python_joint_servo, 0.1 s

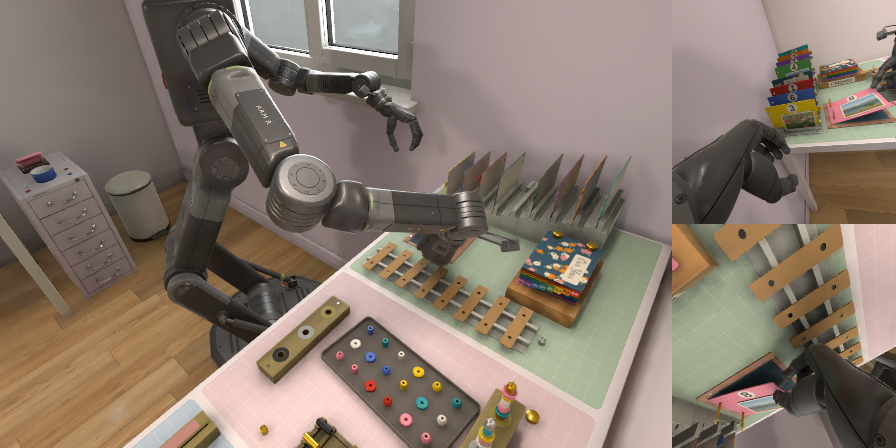R joints 17 58 -29 69 98 -72 121, 419 -404 53, 49 77 -40, -51 -12 -85, 0, tips 15 36 124, 17 57 126, 6 45 63, -10 42 56, -22 42 51. L joints 41 21 -58 86 52 -44 16, 492 -41 115, -6 -37 -93, -80 58 -18, 31, tips 15 -24 124, 21 -70 125, 4 -69 125, -12 -70 122, -28 -72 109. Torso joints 394. Base. Camera 1 -998 644, 21 77 -60, 95 -31 -7
right.servo_j([0.303, 1.010, -0.504, 1.209, 1.716, -1.265, 2.120])
right.gripper.move(0.000)
right.move_thumb(0.015, 0.036, 0.124)
right.move_index(0.017, 0.057, 0.126)
right.move_middle(0.006, 0.045, 0.063)
right.move_ring(-0.010, 0.042, 0.056)
right.move_little(-0.022, 0.042, 0.051)
left.servo_j([0.715, 0.372, -1.009, 1.501, 0.911, -0.760, 0.276])
left.gripper.move(0.031)
left.move_thumb(0.015, -0.024, 0.124)
left.move_index(0.021, -0.070, 0.125)
left.move_middle(0.004, -0.069, 0.125)
left.move_ring(-0.012, -0.070, 0.122)
left.move_little(-0.028, -0.072, 0.109)
torso.move(0.394)
base.move(0.000, 0.000, 0.000)

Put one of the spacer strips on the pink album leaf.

right.servo_j([0.270, 1.085, -0.499, 1.287, 1.727, -1.297, 2.188])
right.gripper.move(0.008)
right.move_thumb(0.015, 0.030, 0.124)
right.move_index(0.016, 0.064, 0.126)
right.move_middle(0.006, 0.044, 0.070)
right.move_ring(-0.010, 0.040, 0.062)
right.move_little(-0.022, 0.041, 0.055)
left.servo_j([0.715, 0.372, -1.009, 1.500, 0.912, -0.760, 0.275])
left.move_middle(0.004, -0.070, 0.125)
